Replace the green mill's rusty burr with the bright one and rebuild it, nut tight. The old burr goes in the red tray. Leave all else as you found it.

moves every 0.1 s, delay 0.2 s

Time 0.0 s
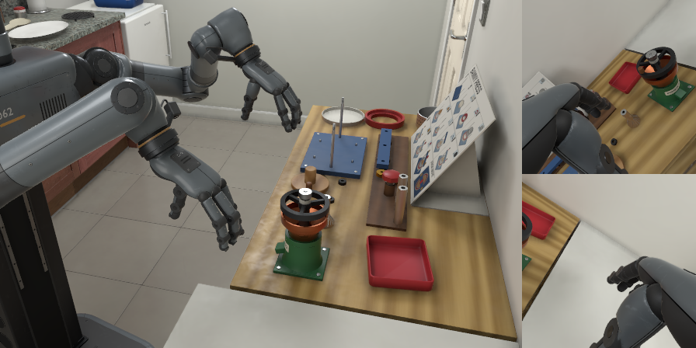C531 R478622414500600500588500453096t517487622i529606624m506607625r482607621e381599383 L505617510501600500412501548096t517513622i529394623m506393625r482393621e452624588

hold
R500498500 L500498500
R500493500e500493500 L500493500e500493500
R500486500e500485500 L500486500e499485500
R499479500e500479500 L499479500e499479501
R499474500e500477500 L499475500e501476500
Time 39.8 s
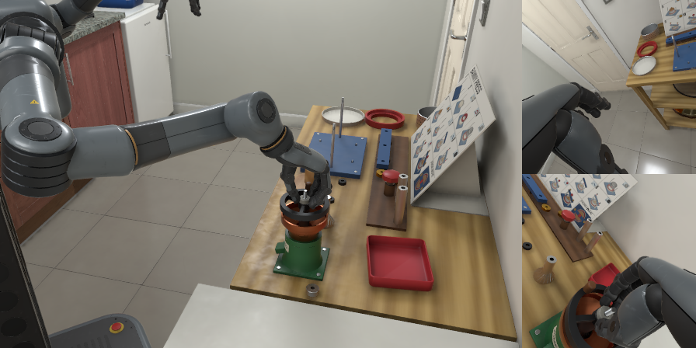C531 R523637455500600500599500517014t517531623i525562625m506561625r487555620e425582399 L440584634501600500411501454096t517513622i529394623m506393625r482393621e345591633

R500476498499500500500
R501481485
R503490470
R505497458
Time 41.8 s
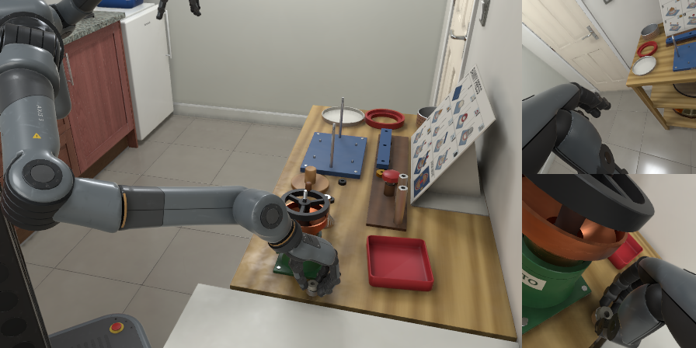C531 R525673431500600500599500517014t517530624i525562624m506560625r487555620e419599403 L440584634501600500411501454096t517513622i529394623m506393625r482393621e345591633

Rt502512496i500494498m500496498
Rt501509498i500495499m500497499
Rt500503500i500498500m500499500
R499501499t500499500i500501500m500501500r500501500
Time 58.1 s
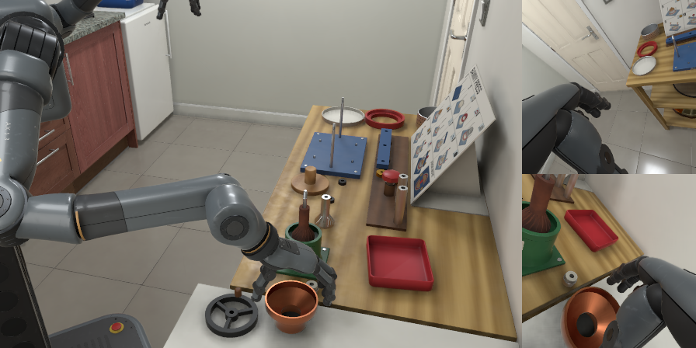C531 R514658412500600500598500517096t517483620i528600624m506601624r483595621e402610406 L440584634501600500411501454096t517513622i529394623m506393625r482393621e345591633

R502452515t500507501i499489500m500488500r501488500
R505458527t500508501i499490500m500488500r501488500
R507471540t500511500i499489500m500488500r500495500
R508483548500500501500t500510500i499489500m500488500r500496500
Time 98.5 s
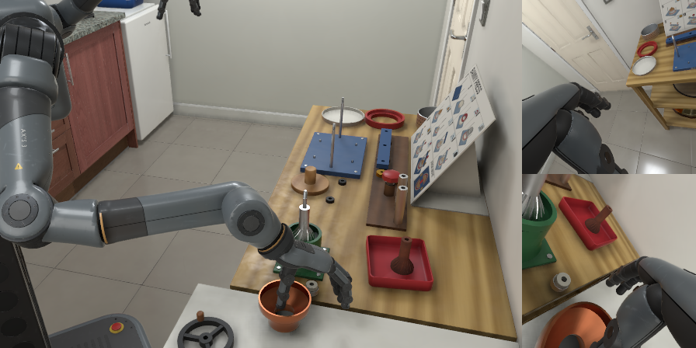C531 R522666413505599486598497517096t517488622i529603624m506603625r482602621e408617412 L440584634501600500411501454096t517513622i529394623m506393625r482393621e345591633

Rt500501500
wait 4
R500496500
R500489500
R497482500501500501500
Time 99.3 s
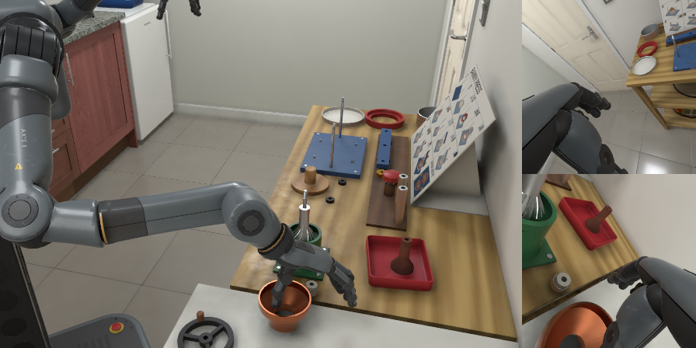C531 R522666413505599486598497517096t517482619i529606623m506611622r482611619e408617412 L440584634501600500411501454096t517513622i529394623m506393625r482393621e345591633

R492477500503500501500
R483482499505499502500
R474492498508499503500
R473499498509500504500
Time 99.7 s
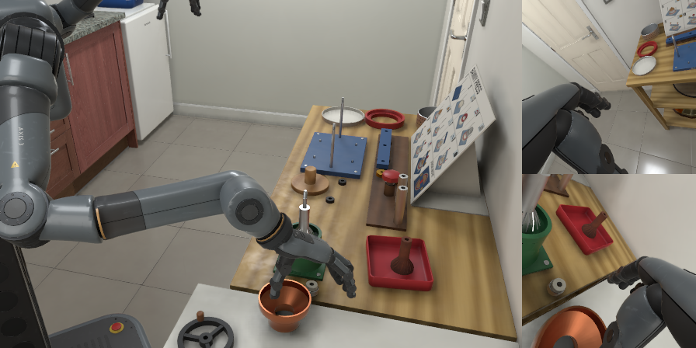C531 R521659413505599488598497517096t517482619i529606623m506611622r482611619e407615410 L440584634501600500411501454096t517513622i529394623m506393625r482393621e345591633

R480501499507500503500
R489502500504500502500
hold
hold
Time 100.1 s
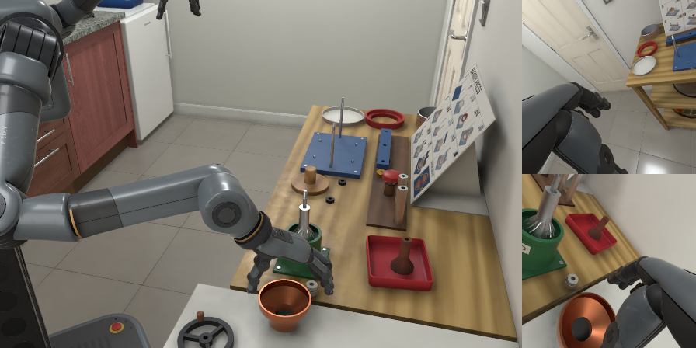C531 R511657413501600499598499517096t517482619i529606623m506611622r482611619e399613408 L440584634501600500411501454096t517513622i529394623m506393625r482393621e345591633

hold
R499503499
R498508499
R499515499
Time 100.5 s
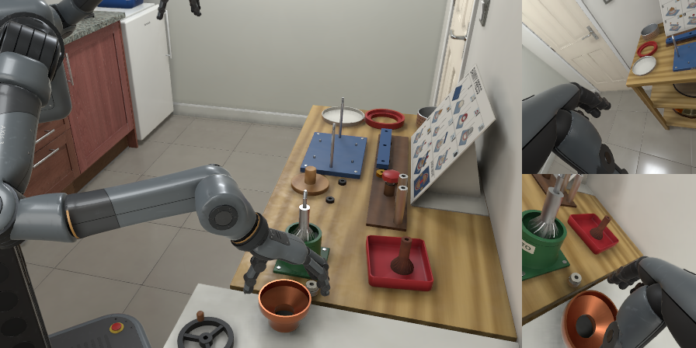C531 R510657413500600500598500517096t517482619i529606623m506611622r482611619e398613408 L440584634501600500411501454096t517513622i529394623m506393625r482393621e345591633

R500518499
R500515499
R499511500t500502501i500496501m500497501r500496502
R500505500t500505502i499494501m500495502r501494502
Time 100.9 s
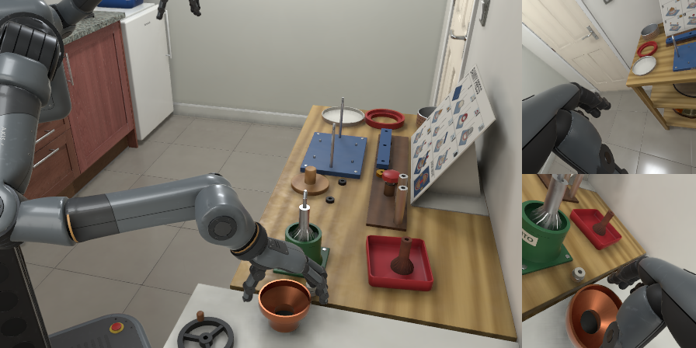C531 R509662413500600500598500517096t517482619i529606623m506611622r482611619e398615409 L440584634501600500411501454096t517513622i529394623m506393625r482393621e345591633

Rt500504503i500498501m500495502r501494501
R500500500t500504502i500504499m500496501r500495500
Rt500504501m500495500r500495500
Rt500506502m500495500r501494500
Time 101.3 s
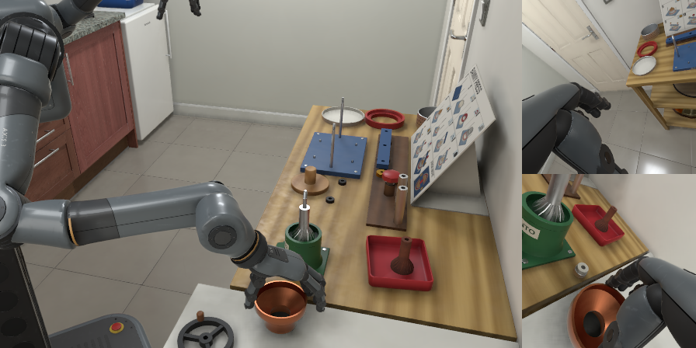C531 R509665413500600500598500517096t517486621i528599626m506607624r482605621e397615410 L440584634501600500411501454096t517513622i529394623m506393625r482393621e345591633

Rt500508502m500494500r501494500
Rm500494500r500495500
Rt500502501i500498501m500498501r500499500
Rt500509502i500494502m500496501
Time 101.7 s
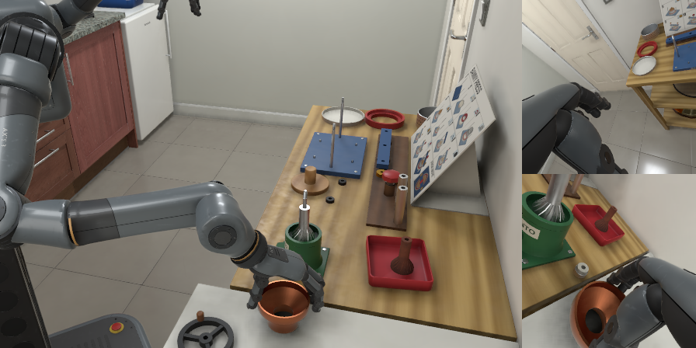C531 R509665413500600500598500517095t517492623i529604624m506601624r483598621e397615410 L440584634501600500411501454096t517513622i529394623m506393625r482393621e345591633

Rt500518504i499490503m500494501
Rt500521503i499489502m500493500
Rt500521503i499488503m500491500r500499500
Rm500490500r500498500
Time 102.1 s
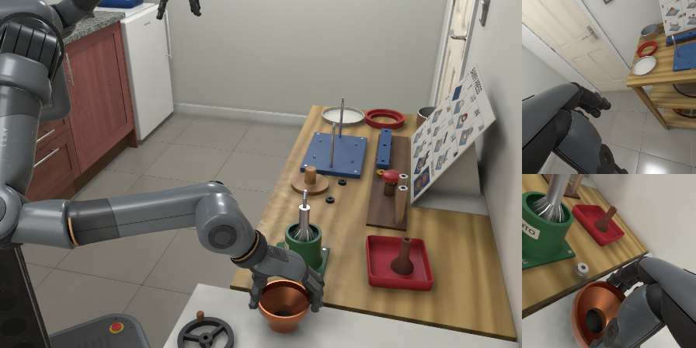C531 R509665413500600500598500517091t517494624i529602625m506601625r483597621e397615410 L440584634501600500411501454096t517513622i529394623m506393625r482393621e345591633

Rt501520503i499488503
hold
hold
R500495500
R500488500
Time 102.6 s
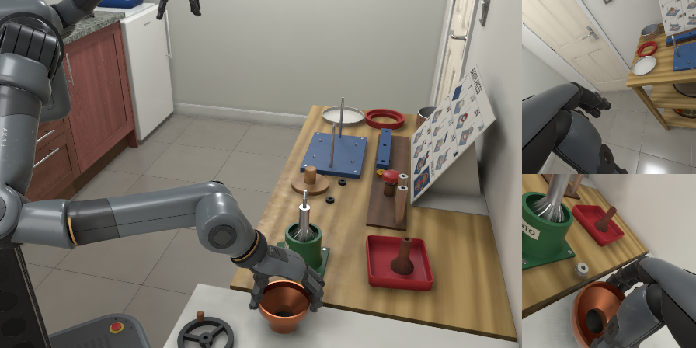C531 R509665413500600500598500517090t516494624i529601625m506601625r483595621e397615410 L440584634501600500411501454096t517513622i529394623m506393625r482393621e345591633

R500475500
R499463501t503521503
R499456501
R499453501
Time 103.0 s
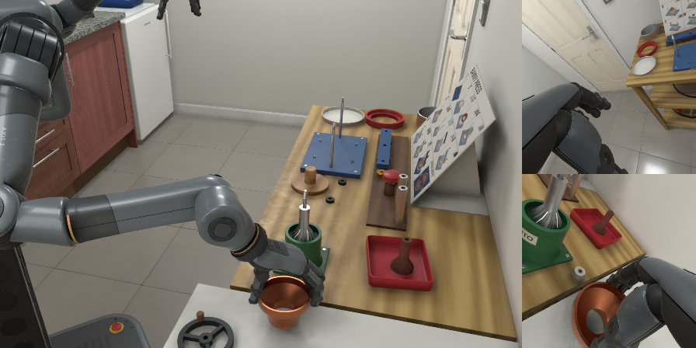C531 R509660412500600500598500517090t516494624i529601625m506600625r483595621e397614409 L440584634501600500411501454096t517513622i529394623m506393625r482393621e345591633

R500452501
R500452503
R502453509
R504456516
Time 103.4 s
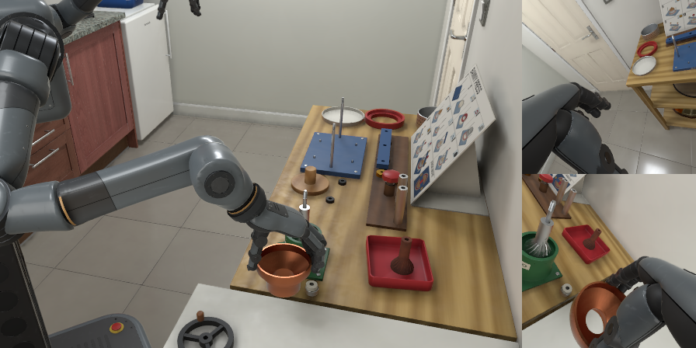C531 R509640413500600500599500517090t517494624i529601625m506600625r483595621e399609405 L440584634501600500411501454096t517513622i529394623m506393625r482393621e345591633

R507462526
R509471534
R511482539
R511490542
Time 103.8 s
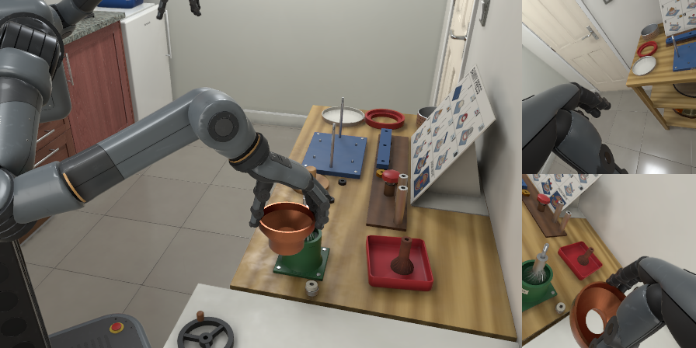C531 R511622419500600500599500517090t517494624i529601625m506600625r483595621e405604402 L440584634501600501411501454096t517513622i529394623m506393625r482393621e345591633

R512496543
R512499543
R512500542e524492503
R511501539
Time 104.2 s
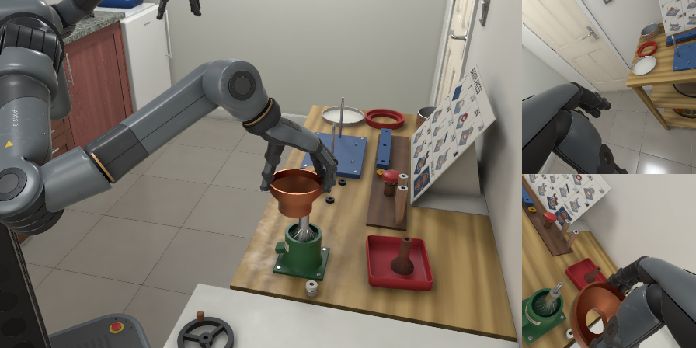C531 R516616437500600500599500517090t517494624i529601625m506600625r483595621e415601403 L440584634501600501411501454096t517513622i529394623m506393625r482393621e345591633

R508501530
R505500520
R502500509
hold
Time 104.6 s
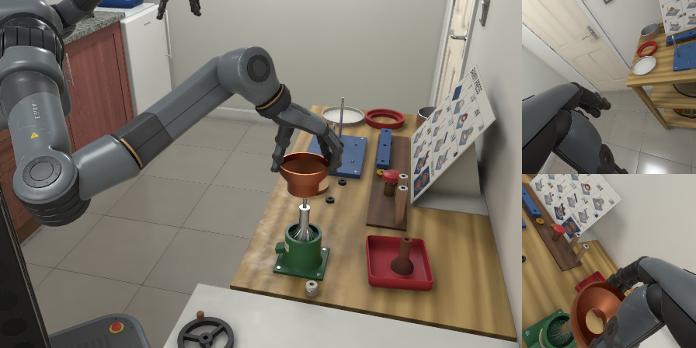C531 R521617453500600500599500517090t517494624i529601625m506600625r483595621e425598404 L440584634501600501411501454096t517513622i529394623m506393625r482393621e345591633

hold
hold
R500505500
R500513500501500500500
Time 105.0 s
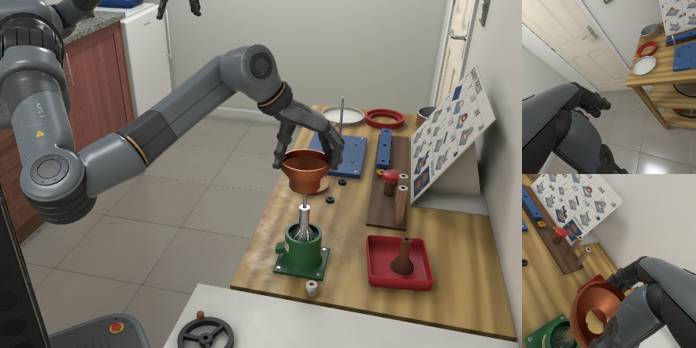C531 R522617456501600500599500517090t517494624i529601625m506600625r483595621e426598405 L440584634501600501411501454096t517513622i529394623m506393625r482393621e345591633

R499526500502500500500
R499536499503500499500
R500543499t500521503
R501545499501500499500
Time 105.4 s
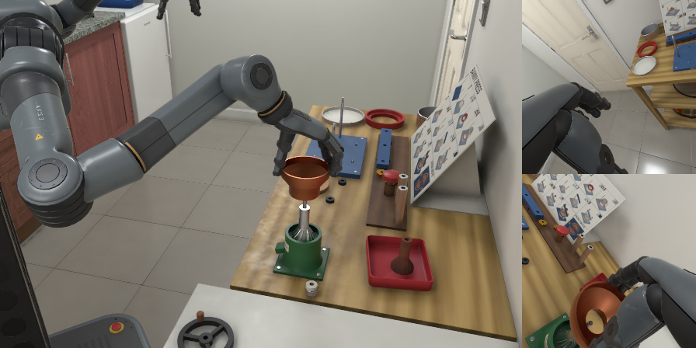C531 R522623456501600501599499517090t517494624i529601625m506600625r483595621e424601405 L440584634501600500411501454096t517513622i529394623m506393625r482393621e345591633

R500537500
R500528500
R500519501
R499514500
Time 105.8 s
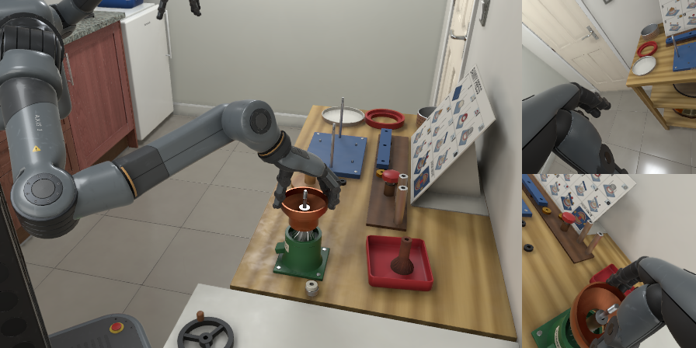C531 R522641456502600503598498517090t516494624i529601625m506600625r483595621e419607407 L440584634501600500411501454096t517513622i529394623m506393625r482393621e345591633

R499509500
R500507499
R500503500t502521503
hold
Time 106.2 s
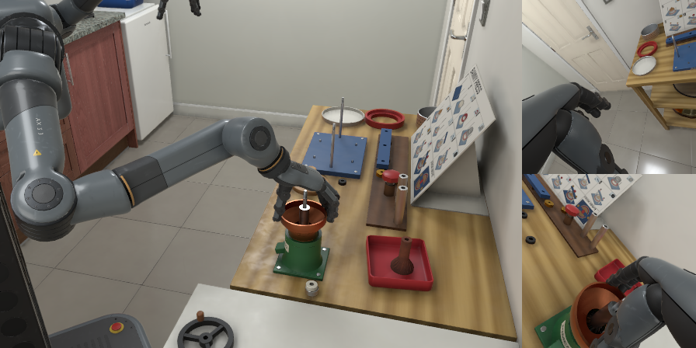C531 R522648456502600503598498517090t516494624i529601625m506600625r483595621e418609408 L440584634501600500411501454096t517513622i529394623m506393625r482393621e345591633

R500502500
hold
Rt502515503i500492502m500493501
Rt501505501i500497501m500498500
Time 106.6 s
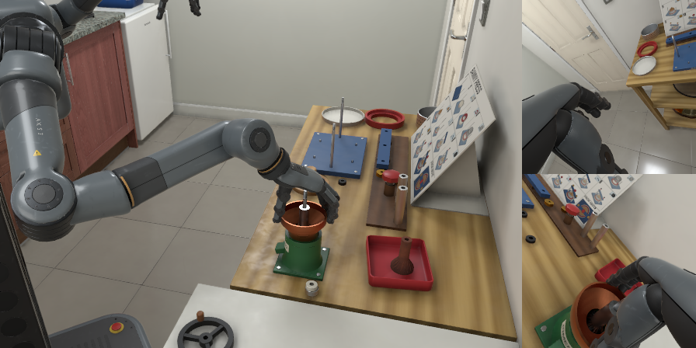C531 R522648456502600503598498517090t516494624i529601625m506600625r483595621e418609409 L440584634501600500411501454096t517513622i529394623m506393625r482393621e345591633

R500501500t500499500i500501500m500501500r500501500
Ri500501500m500502500r500502500
Rt500499500i500502499m500502500r500503500
Rt500499500i500502499m500502500r500503500
Rt500495498i501506497m500506499r499507500
Rt501490495i501510495m500510497r499515497
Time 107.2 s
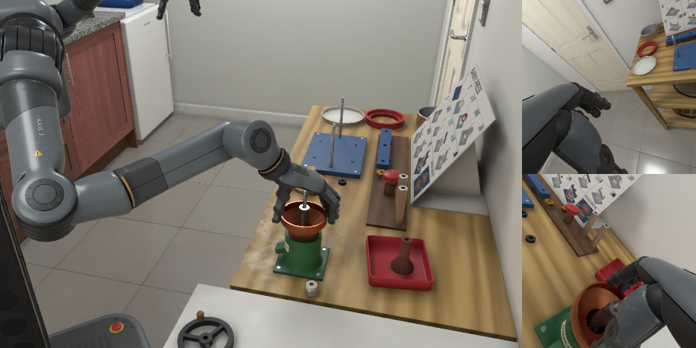C531 R522649456502600503598498517095t516491623i529603625m506603625r483597621e418610409 L440584634501600500411501454096t517513622i529394623m506393625r482393621e345591633

R500499500t501491496i501507497
R500493500
R499485500499500500500
R498472499498500501500
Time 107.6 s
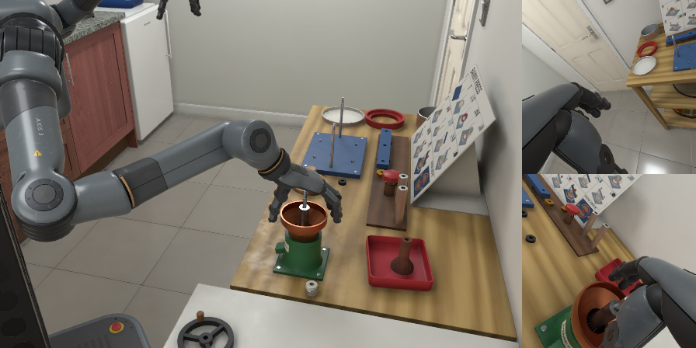C531 R522648456502600503598498517096t516483620i530611620m506612622r482611619e418610409 L440584634501600500411501454096t517513622i529394623m506393625r482393621e345591633

R494463495498500502500
R484466483498500502500
R473477472
R466489464
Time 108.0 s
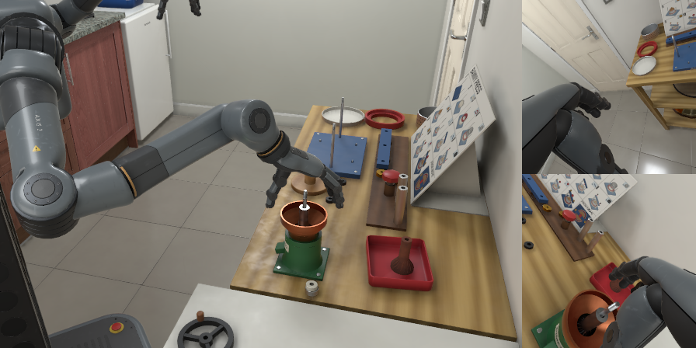C531 R521638455501600501599499517096t517481619i530612620m506613622r481613618e419606406 L440584634501600500411501454096t517513622i529394623m506393625r482393621e345591633

R463497460e452496490
R463500460
R464501460
R465501460
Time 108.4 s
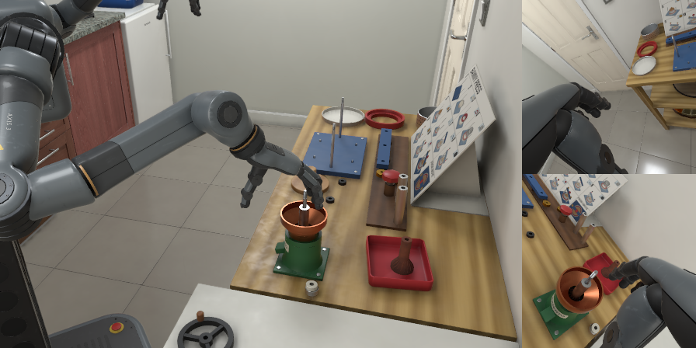C531 R507631440500600500599500517096t517481619i530612621m506613622r481613618e403603401 L440584634501600500411501454096t517513622i529394623m506393625r482393621e345591633

R465501460
R464503460
R465508460e460502514
R469519464e467512520
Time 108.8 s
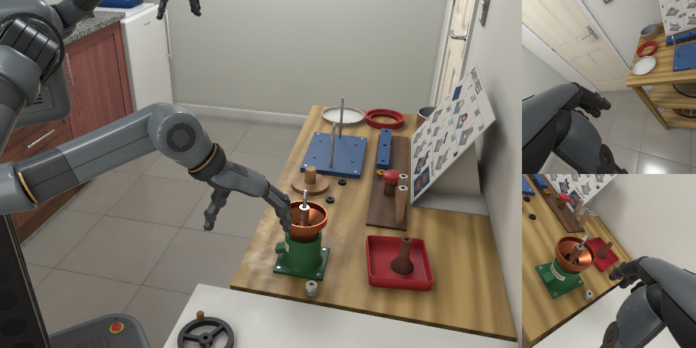C531 R492631423500600500599500517096t517481619i530612621m506613622r481613618e382602402 L440584634501600500411501454096t517513622i529394623m506393625r482393621e346591633

R474530470500500500500e473511520
R483538479e481508516
R490540488
R496532495
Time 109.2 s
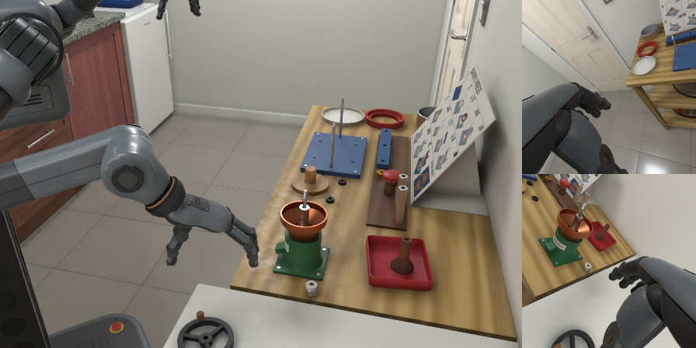C531 R477639407500600501599500517096t517481619i530612621m506613622r481613618e367605410 L440584634501600500411501454096t517513622i529394623m506393625r482393621e345591633

R499521498
R500510500
hold
hold
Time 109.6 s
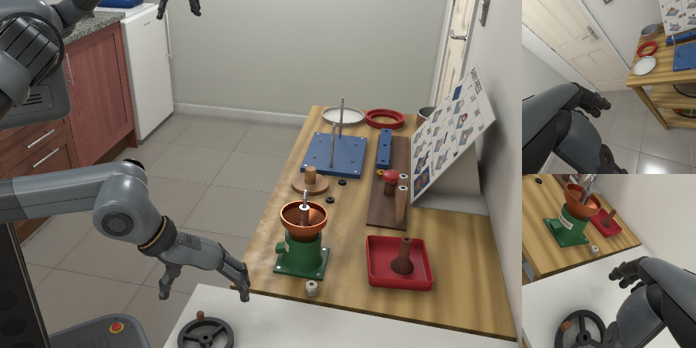C531 R474653404500600501599500517096t517481619i530612621m506613622r481613618e365608414 L440584634501600500411501454096t517513622i529394623m506393625r482393621e345591633

hold
hold
R500504498500497500500
R500508496500493500500
R500514494499489500500
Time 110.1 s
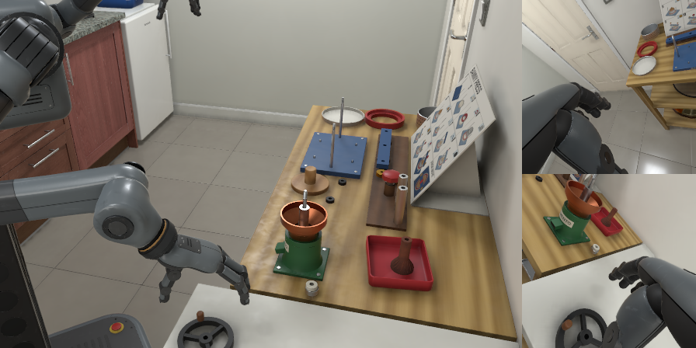C531 R474653404500600500599500517096t517481619i530612621m506613622r481613618e365608414 L440584634501600500411501454096t517513622i529394623m506393625r482393621e345591633

R499517493499486500500
R499519493500485500500
R499518492500486499500
R500515493500488500500
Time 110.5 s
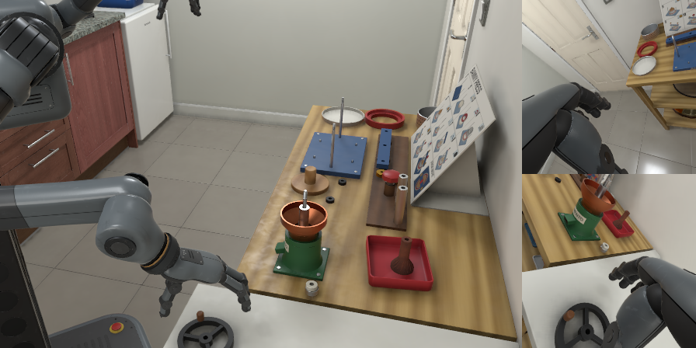C531 R474659402499600500595501532096t517481619i530612621m506613622r481613618e367606411 L440584634501600500411501454096t517513622i529394623m506393625r482393621e345591633

R500511495500491500500
R500505498500495500500
hold
hold
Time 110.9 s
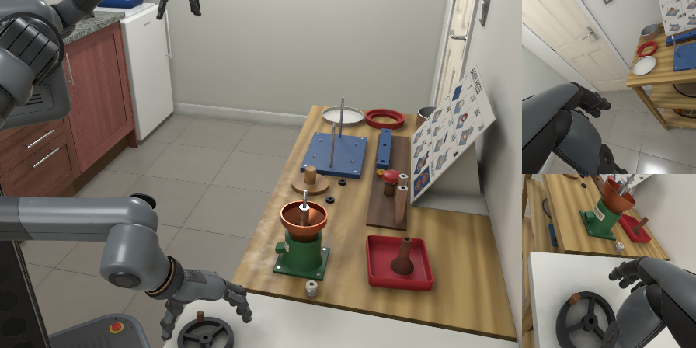C531 R474665400500600500587500549096t517481619i530612621m506613622r481613618e371606409 L440584634501600500411501454096t517513622i529394623m506393625r482393621e345591633

hold
R499505501499500499500
R500511501498500497500
R500518501
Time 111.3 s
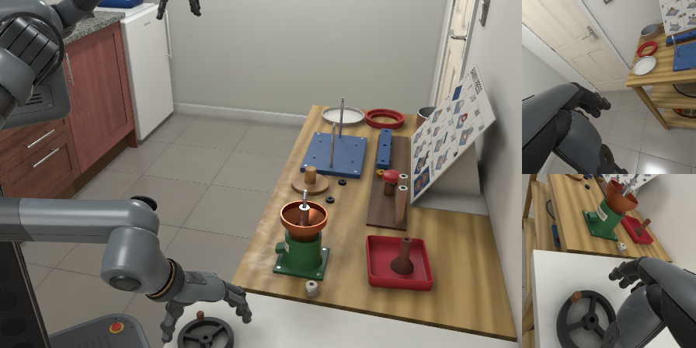C531 R474666399500600500587500550096t517481619i530612621m506613622r481613618e371606409 L440584634501600500411501454096t517513622i529394623m506393625r482393621e345591633

R500522500499500499500
R500519500
R501512500t500503502i500496502m500497502r500497502
R500506499t500505503i499494503m500494503r501495503
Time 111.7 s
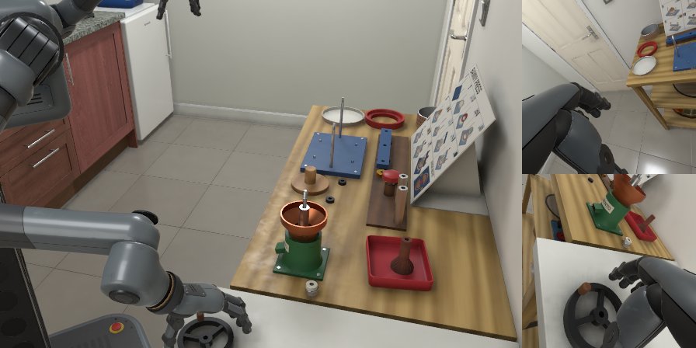C531 R474674400502600498586499550096t517481619i530612621m506613622r481613618e371609411 L440584634501600500411501454096t517513622i529394623m506393625r482393621e345591633

Rt500506503i499494503r501494503
R499501500t500507502i499495502m500494501r501494501
Rt500506502i500496501m500495500r501494500
R500500500i500501500m500495500r500495500
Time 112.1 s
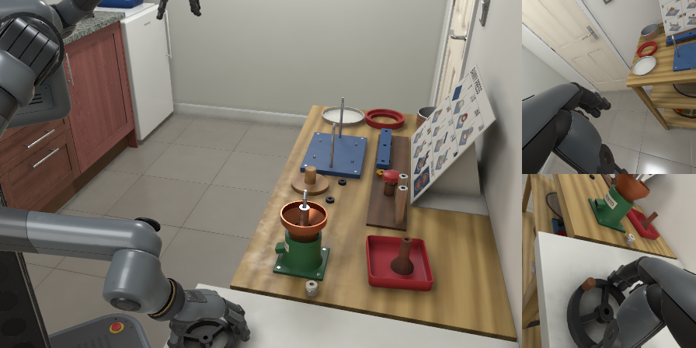C531 R474676400502600498586499550096t517486622i529606623m506607624r482607621e371610411 L440584634501600500411501454096t517513622i529394623m506393625r482393621e345591633

Rt500501500i500503499m500494500r500495500
Rt500497499m500494500r501494500
Rt500508502i500499500m500498500r500498500
R500500500t500521504i500493502m500497501
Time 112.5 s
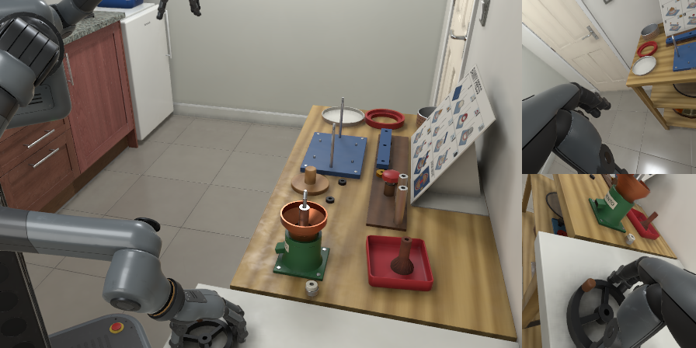C531 R474676400502600498586499550096t517490623i529606623m506602624r483600621e371610411 L440584634501600500411501454096t517513622i529394623m506393625r482393621e345591633

Rt501532504i499487503m500495501
Rt501529503i499488503m500490501
Rt501528501i499485504m500486500r500499500
Rt502527501i499485504m500485501
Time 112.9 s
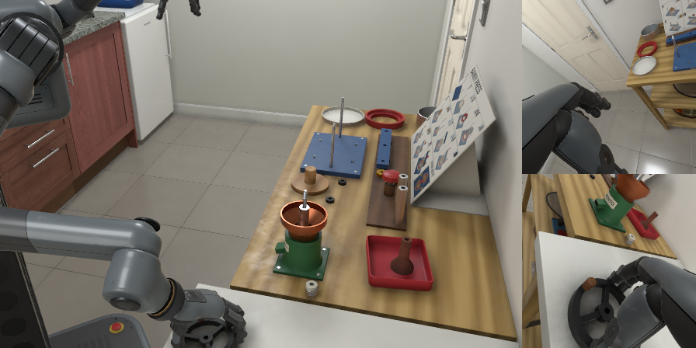C531 R474676400502600498586499550092t516496624i529604624m506604624r483599621e371610411 L440584634501600500411501454096t517513622i529394623m506393625r482393621e345591633

Ri499484504
R500498500i499484504
R500494500499501500500
R500486500
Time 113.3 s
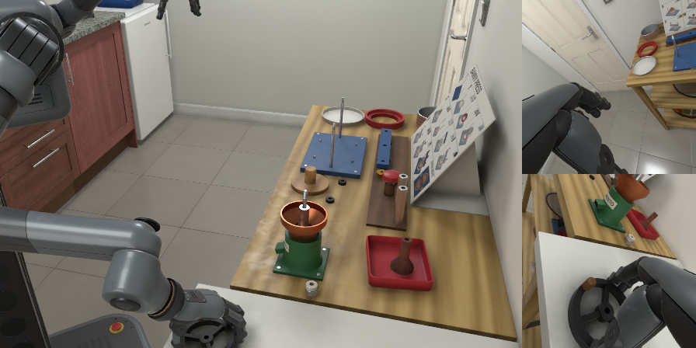C531 R474676400503600498586499550091t516496624i529604624m506604624r483598621e371610411 L440584634501600500411501454096t517513622i529394623m506393625r482393621e345591633

R499475500500502500500
R499463501500503500500
R499452502500504500500
R500446502500504500500e493493498
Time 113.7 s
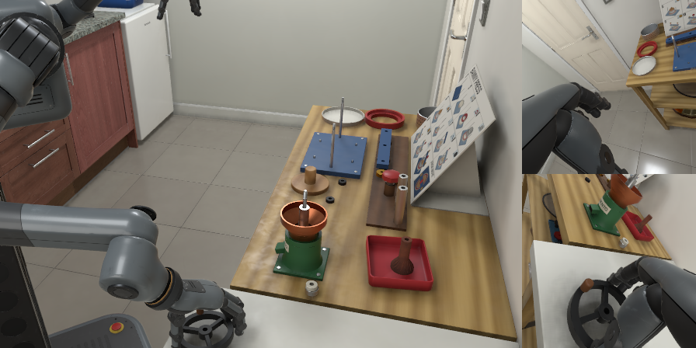C531 R474669400502600498588499548091t516496624i529603624m506603625r483598621e370608411 L440584634501600501411501454096t517513622i529394623m506393625r482393621e345591633

R500445502500505500500e497500502
R503447505500506500500e501499499
R508449510501506500500e506496494
R514454518500506500500e517506496
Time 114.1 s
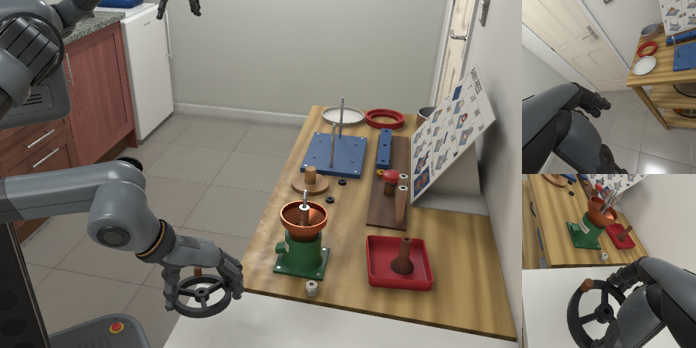C531 R474646400503600497591499541091t516495624i529603624m506603625r483598621e367605410 L440584634501600501411501454096t517513622i529394623m506393625r482393621e345591633

R522462527500505500500t504527501i499486503e525510495
R528472534500505500500
R532484538500505500500
R534492540500505500500
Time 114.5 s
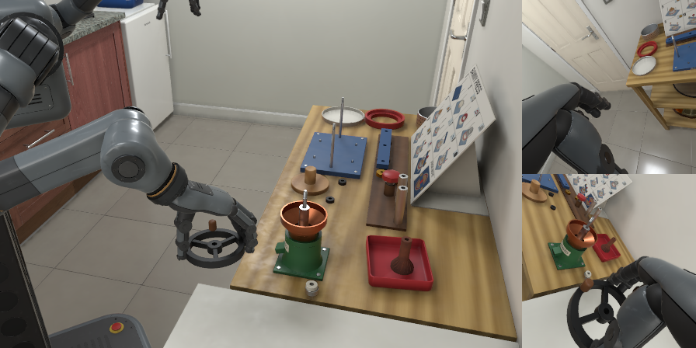C531 R482628409503600497594499533091t517496624i529603624m506603625r483598621e373607408 L440584634501600501411501454096t517513622i529394623m506393625r482393621e345591633

R534496541501504500500
R533498541501504499500
R533499540500504499500t501527501
R534500541500504500500
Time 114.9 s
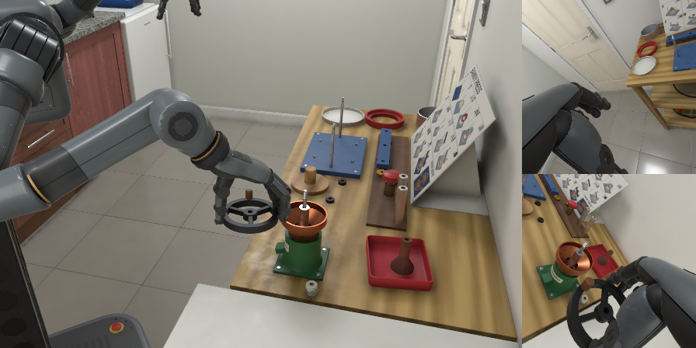C531 R497625426502600497596499527091t518496624i529603624m506603625r483598621e389607404 L440584634501600501411501454096t517513622i529394623m506393625r482393621e345591633

R535500541500504500500
R533500539500504499500
R531499536501503499500
R524499528501502499500
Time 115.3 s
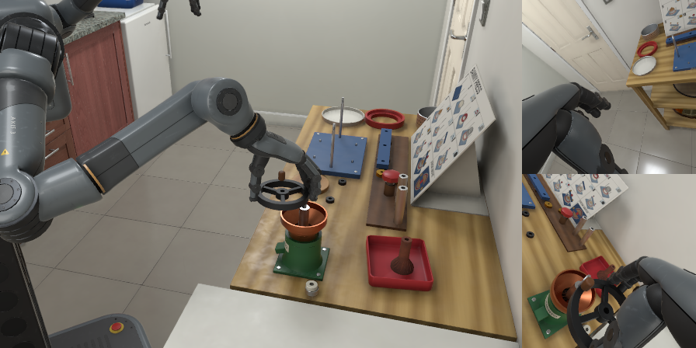C531 R512626444501600496598500521091t517496624i529603624m506603625r483598621e408607404 L440584634501600501411501454096t517513622i529394623m506393625r482393621e345591633

R516499519501502499500
R508499511
hold
R500499500500500500500
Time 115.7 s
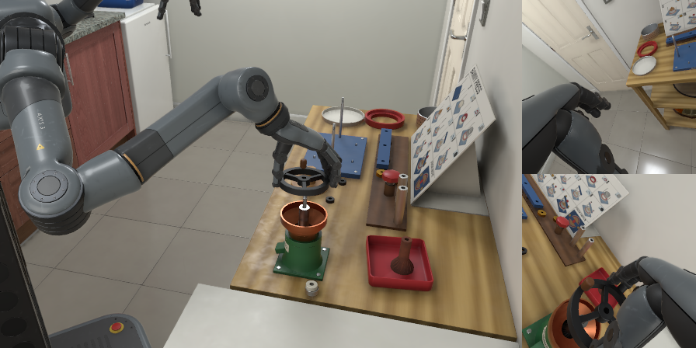C531 R522626455502600497599499517091t517496624i529603624m506603625r483598621e422606408 L440584634501600501411501454096t517513622i529394623m506393625r482393621e345591633

hold
hold
R500502500502500499500t500527501i499486503
R501505499504500498500
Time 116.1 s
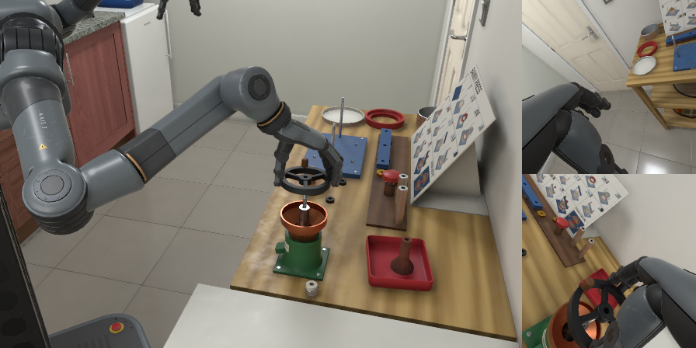C531 R522626455502600497599499517091t517496624i529603624m506603625r483598621e424606408 L440584634501600501411501454096t517513622i529394623m506393625r482393621e345591633

R500506498504500498500
R499505498
R500504499
R500504500
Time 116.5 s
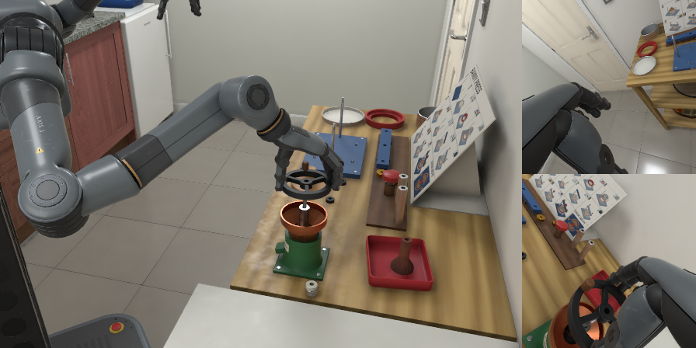C531 R522629455504600501599496517091t516496623i529603624m506603625r483598621e421608409 L440584634501600500411501454096t517513622i529394623m506393625r482393621e345591633

R500504501t503527502i499486503
R499503501
hold
R499501500
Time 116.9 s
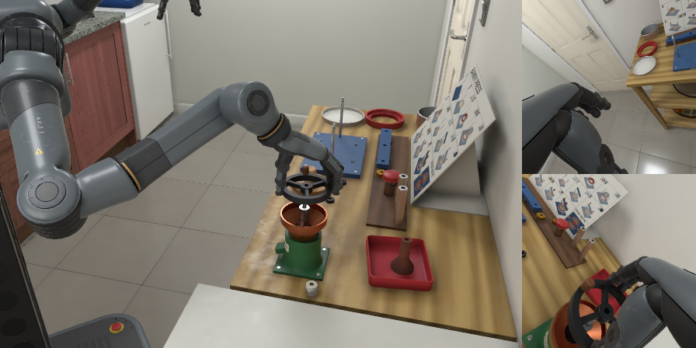C531 R523631455504600501599496517091t516495623i529603624m506603625r483598621e421608409 L440584634501600500411501454096t517513622i529394623m506393625r482393621e345591633

hold
hold
hold
hold
R500497500
